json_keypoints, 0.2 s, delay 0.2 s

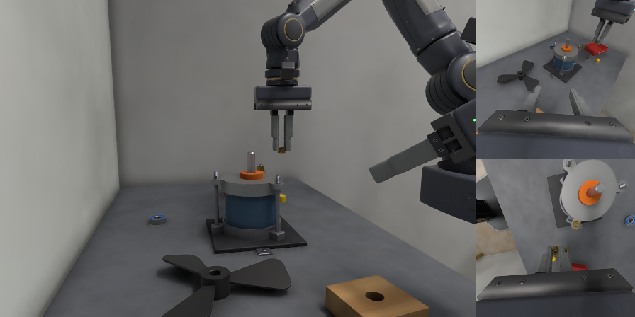R 405 -349 150, 0 0 -100, 94 -35 0, 13. L 443 -36 157, 35 -77 -53, -91 -41 0, 56. Base. Camera 790 266 235, -42 -90 -15, -91 42 -1
{"right": {"points": [405.0, -349.3, 270.5, 389.8, -343.1, 150.5, 420.2, -354.6, 150.5]}, "left": {"points": [401.2, 57.2, 220.9, 408.6, -51.1, 157.2, 477.7, -19.9, 157.3]}, "base": [0.0, 0.0, 0.000]}

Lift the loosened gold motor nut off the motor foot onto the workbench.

{"right": {"points": [374.1, -394.8, 219.6, 368.7, -385.5, 99.6, 378.9, -403.2, 99.5]}, "left": {"points": [401.1, 57.2, 220.9, 408.6, -51.1, 157.3, 477.6, -19.9, 157.4]}, "base": [-0.2, 0.0, 0.000]}
